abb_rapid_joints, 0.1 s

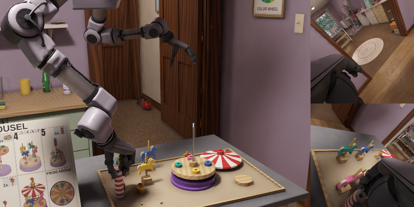R joints -55 40 102 89 -26 -88, 63 -371 92, 0 0 -100, 65 76 0, 18, tips 15 27 124, 22 62 125, 5 59 125, -11 40 62, -27 37 56. L joints -29 31 131 12 -59 25, 359 351 311, 7 0 -100, -100 -2 -7, 96, tips 15 12 123, 26 -105 124, 5 -106 125, -16 -106 122, -40 -102 103. Torso joints 736. Base. Camera 139 -1402 612, 4 96 -28, 100 -5 -2
T_ROB_R: MoveAbsJ [-55.1,39.7,102.1,89.2,-26.4,-87.9], vmax, fine, tool0;
T_ROB_R: g_MoveTo 18.5;
T_ROB_R: Set_thumb [14.9,26.7,124.0];
T_ROB_R: Set_index [21.7,61.6,125.5];
T_ROB_R: Set_middle [5.0,58.8,124.8];
T_ROB_R: Set_ring [-11.4,39.9,61.8];
T_ROB_R: Set_little [-27.1,37.4,56.3];
T_ROB_L: MoveAbsJ [-28.5,31.2,131.2,11.6,-59.4,24.5], vmax, fine, tool0;
T_ROB_L: g_MoveTo 96.0;
T_ROB_L: Set_thumb [15.0,12.0,123.1];
T_ROB_L: Set_index [25.9,-105.4,124.4];
T_ROB_L: Set_middle [5.0,-106.2,125.3];
T_ROB_L: Set_ring [-16.1,-106.3,121.7];
T_ROB_L: Set_little [-39.7,-102.0,103.2];
Set_torso [736.0];
Set_base [0.0,0.0,0.0];

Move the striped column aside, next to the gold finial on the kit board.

T_ROB_R: MoveAbsJ [-56.2,40.7,103.5,89.0,-25.5,-86.7], vmax, fine, tool0;
T_ROB_R: g_MoveTo 3.8;
T_ROB_R: Set_thumb [16.1,37.5,121.2];
T_ROB_R: Set_index [20.7,53.6,123.4];
T_ROB_R: Set_middle [5.0,53.8,122.8];
T_ROB_R: Set_ring [-11.4,39.9,58.8];
T_ROB_R: Set_little [-27.1,37.4,54.3];
T_ROB_L: MoveAbsJ [-28.5,31.1,131.2,11.6,-59.4,24.4], vmax, fine, tool0;
